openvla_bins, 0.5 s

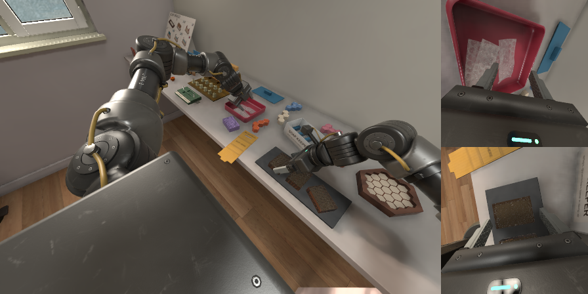R 246 59 589, -34 25 90, 78 -47 43, 101. L 137 -233 836, 48 24 84, 62 -77 -14, 66. Base. Camera 522, 0 -66 -75

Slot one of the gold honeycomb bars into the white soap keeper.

125 131 137 128 128 128 234 128 128 128 128 128 128 152 128 128 128
